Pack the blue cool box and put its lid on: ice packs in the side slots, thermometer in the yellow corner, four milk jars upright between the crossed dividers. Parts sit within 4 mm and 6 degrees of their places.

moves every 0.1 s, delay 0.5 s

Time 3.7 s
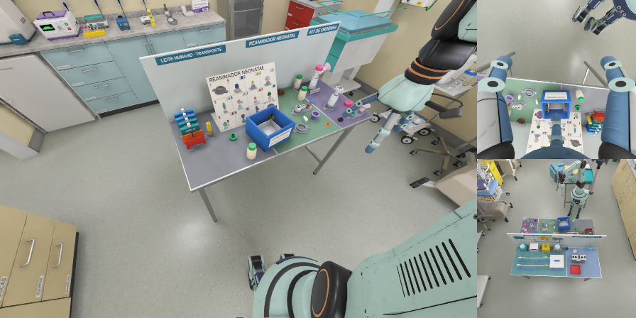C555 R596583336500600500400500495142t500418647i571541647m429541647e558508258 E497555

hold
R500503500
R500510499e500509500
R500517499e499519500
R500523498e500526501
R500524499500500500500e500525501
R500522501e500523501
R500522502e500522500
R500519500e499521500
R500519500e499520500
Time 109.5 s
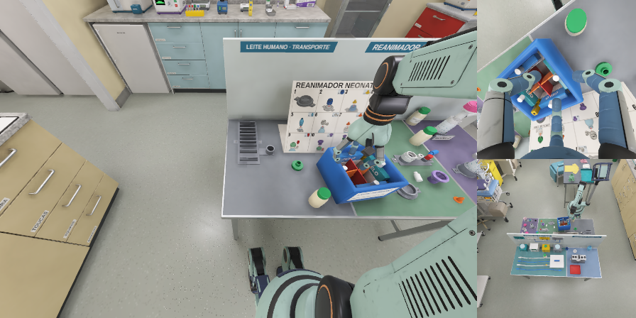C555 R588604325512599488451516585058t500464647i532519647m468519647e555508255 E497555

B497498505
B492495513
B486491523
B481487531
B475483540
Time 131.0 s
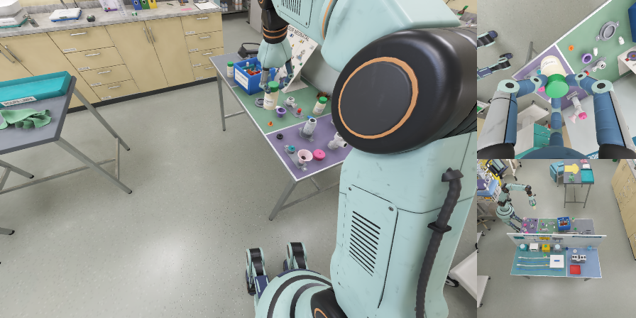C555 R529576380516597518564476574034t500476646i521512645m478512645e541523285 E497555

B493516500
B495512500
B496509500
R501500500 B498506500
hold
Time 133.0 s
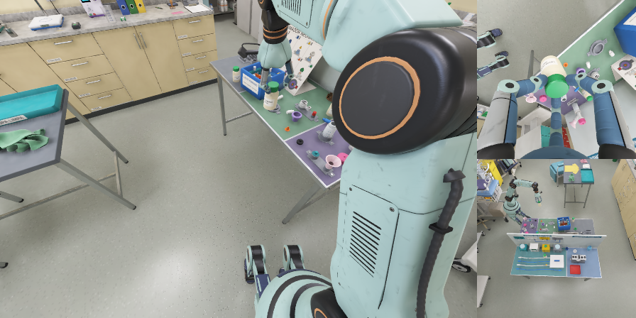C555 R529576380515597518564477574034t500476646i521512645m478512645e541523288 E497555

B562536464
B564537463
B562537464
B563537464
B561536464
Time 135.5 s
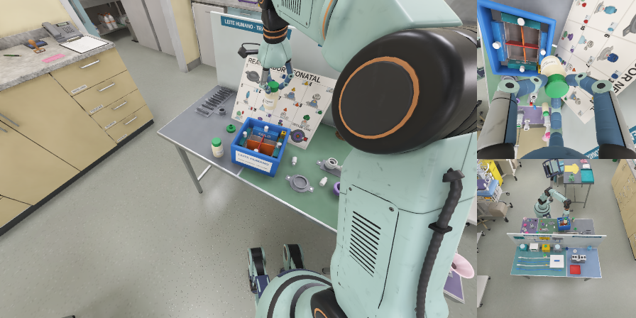C555 R529576380516597517564477574034t500476646i521512645m478512645e543523285 E497555

R499501499
R494508494
R488515489
R482523484
R480528483
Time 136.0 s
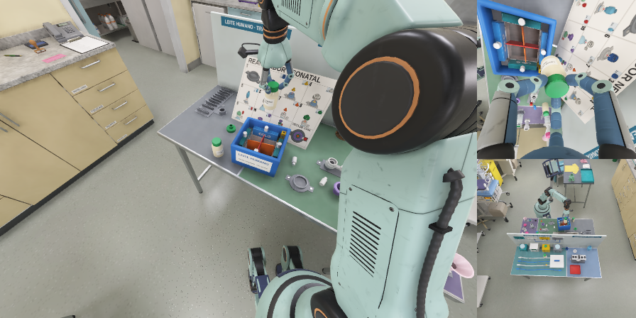C555 R529576380516597518564477574034t500476646i521512645m478512645e543523285 E497555

R484528487
R491522492
R497512497
hold
hold
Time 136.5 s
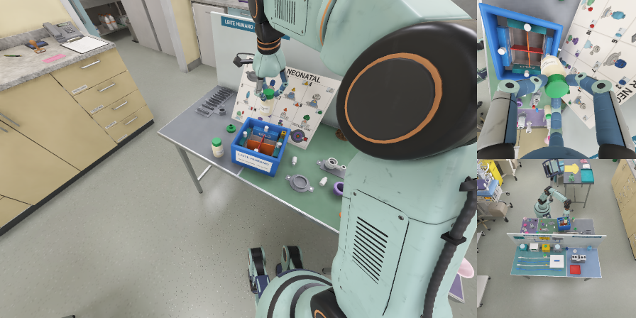C555 R523584375516597518564476574034t500476646i521512645m478512645e542520281 E497555

hold
R499514499499500501500
R498528499499500502500
R499532500499499502500
R500529501
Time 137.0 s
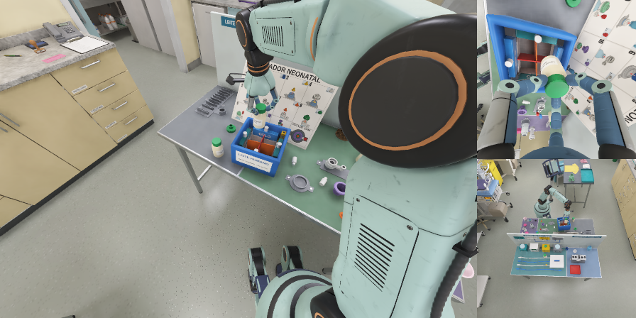C555 R520592372516597518564477574034t500476646i521512645m478512645e541520280 E497555

R500524500
R499519499
R499514498
R499512497
R500513497
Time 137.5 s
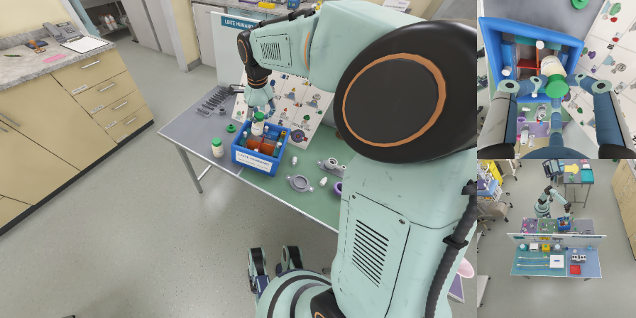C555 R519605372513598516563479574034t500476646i521512645m478512645e541521283 E497555

R500515499
R500520500
R500524500
R500519501
R501513500
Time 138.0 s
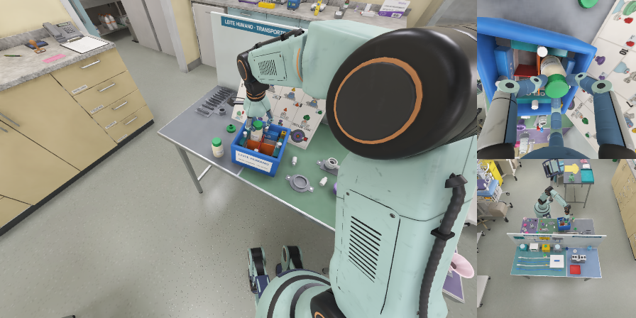C555 R519614371513598516563479574034t500476646i521512645m478512645e540523284 E497555

R500506500
R500501500
hold
hold
R500500500t500507497i491495496m510495496
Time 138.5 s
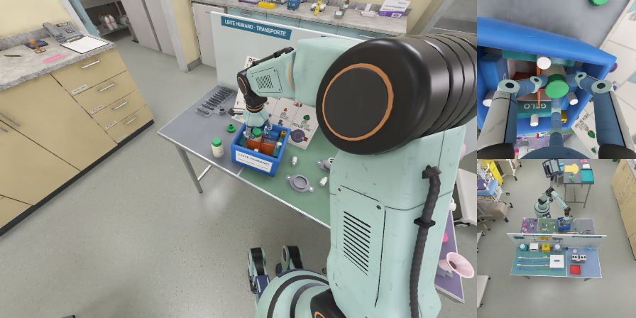C555 R519624371513598516564479574034t500476646i521512645m478512645e539525287 E497555

Rt500501500i499500500m501500500
Rt500498500i502501500m498501500
Rt500497500i502501500m497501500
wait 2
R500498500
R500495500
R500491500
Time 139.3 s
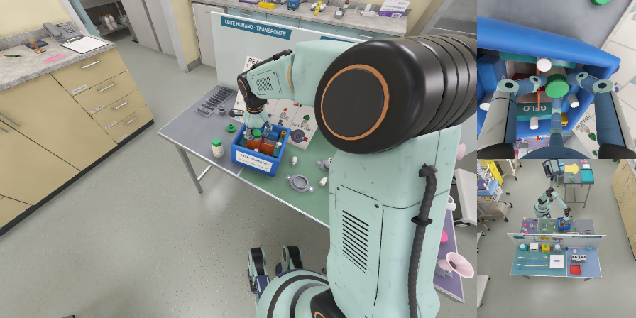C555 R519625371513598516563479574039t500473646i524514646m476513646e539525287 E497555

R500486499
R497481499500501500500t500493500i506504500m494504500
R492477499499502501500t500492501i507504501m494504501
R480477497498505503500t500493501m495504501
R465479495497509505500
R452485493496513506500i502501500
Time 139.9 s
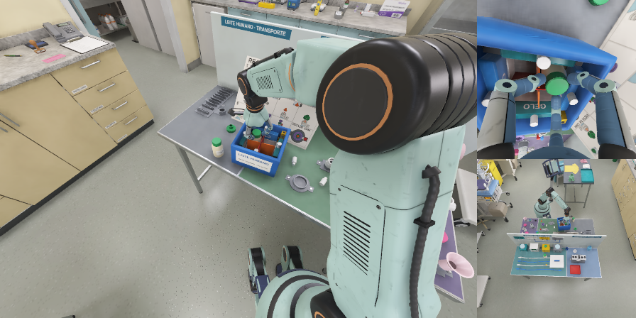C555 R519622371513598516563479574041t500472646i524514646m475514646e539524286 E497555

R444493492495514506500m499501500
R443501492494514506500
R445505492494514506500
R455510494495512505500
R470515496497508504500
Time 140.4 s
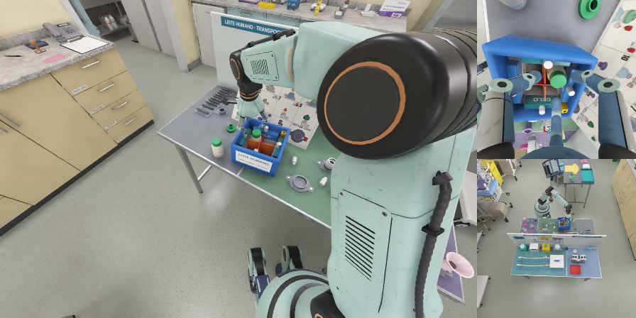C555 R507610369509599512572485568056t500464647i531518647m469518647e535525286 E497555

R486513498498504503500
R495506499
hold
hold
hold
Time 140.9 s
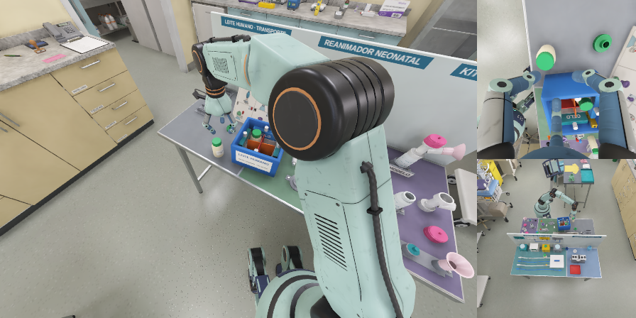C555 R480612365502600501587498549058t500464647i532518647m468519647e525534292 E497555

R499509498
R498518496
R498523496
R498522497
R499520499
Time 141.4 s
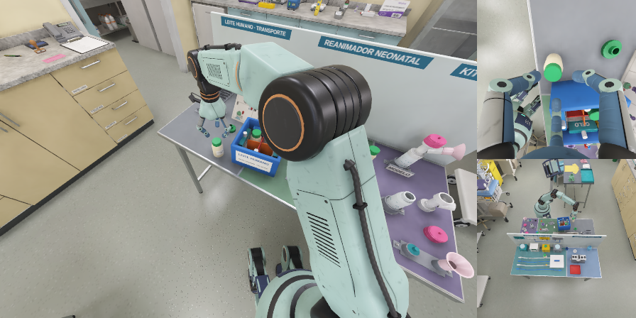C555 R477615364500600500588500547058t500464647i532518647m468519647e524534293 E497555

R500516500
R500509500
hold
hold
Rt500506500i495497500m505497500
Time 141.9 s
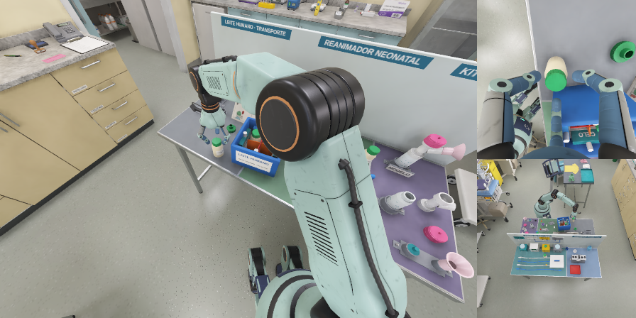C555 R477626363500600500588500547058t500464647i532518647m468519647e523536294 E497555

Rt500512500i490494500m510494500
Rt500512500i490494500m510494500
Rt500503499i497498499m503498499
Rt500507497i490495496m510494496
Rt500512495i486492493m515491493
Rt500510497i488493496m512493495
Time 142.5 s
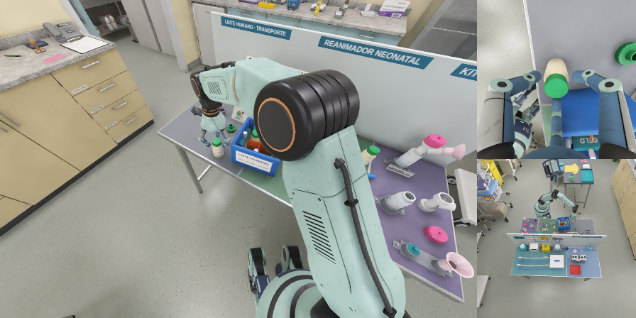C555 R477628362500600500588500547052t500467647i530517647m470517647e523537294 E497555

Rt500511496i487493495m514492494
Rt500510496
Ri487493494
hold
R500498500
R500486500
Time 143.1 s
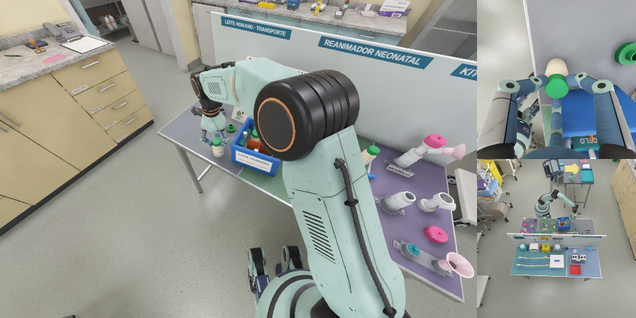C555 R477628362500600500588500547034t500476646i522512646m478513646e523537294 E497555

R501471499
R506456498500503500500
R512445497500505500500t500511495i486492493m515492493
R520439495500508500500t500513495i484491492m517490492
R526441494500510500500t500514494i482490491m519489491
R535451492500512499500t500515493i481489490m520488490
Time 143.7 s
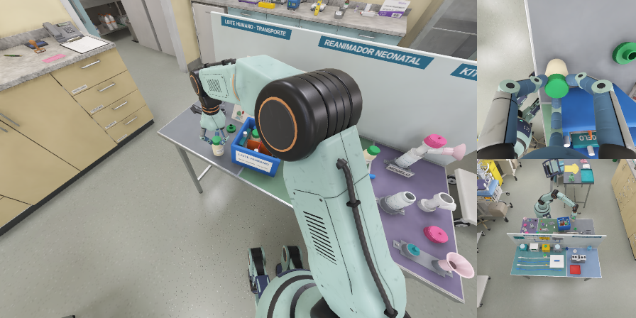C555 R477622362500600500588500547034t500476646i522512646m478513646e523535293 E497555

R543465491500513499500
R553481489500514500500
R561493487500515500500
R563500487499515499500
R559503487499514499500
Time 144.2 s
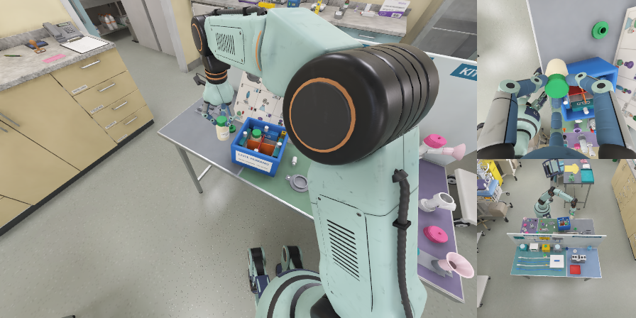C555 R489593360500600501594500533033t500476646i522512645m479513646e532524284 E497555

R545508490500512499500
R529511494500508499500
R514508498
R504503500500501500500
hold
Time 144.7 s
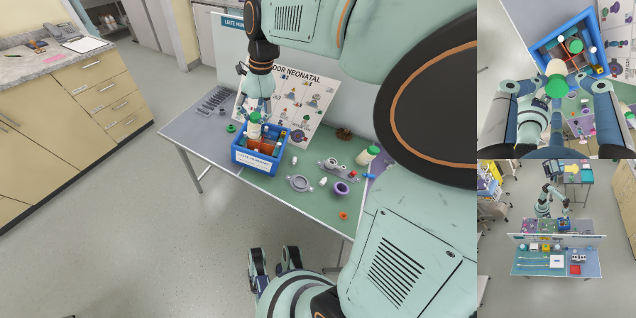C555 R520589354500600500600500506033t500476646i522512645m479513646e546514271 E497555

hold
R499513500500500499500
R498528500499500499500t500515494i480490490
R499532500
R500530499
